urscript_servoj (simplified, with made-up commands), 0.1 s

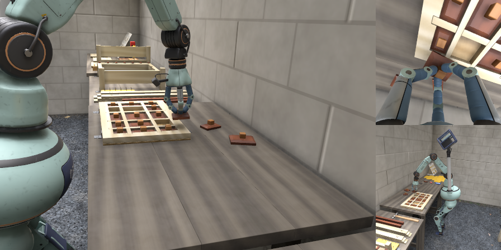R joints -30 30 107 -14 33 -38, 422 239 87, 9 -2 -100, 19 98 0, 13, tips 0 -11 143, 15 7 144, -15 7 145. Torso joints 270. Base. Camera 125 -785 388, 29 90 -32, 96 -29 4
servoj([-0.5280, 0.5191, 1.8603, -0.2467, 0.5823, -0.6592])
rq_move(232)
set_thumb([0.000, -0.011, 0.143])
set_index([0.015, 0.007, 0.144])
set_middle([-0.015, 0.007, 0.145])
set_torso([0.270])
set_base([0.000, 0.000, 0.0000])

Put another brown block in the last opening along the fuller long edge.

servoj([-0.6227, 0.5246, 1.8776, -0.2912, 0.5752, -0.6360])
rq_move(255)
set_thumb([0.000, -0.003, 0.139])
set_index([-0.011, 0.000, 0.129])
set_middle([0.011, -0.001, 0.129])
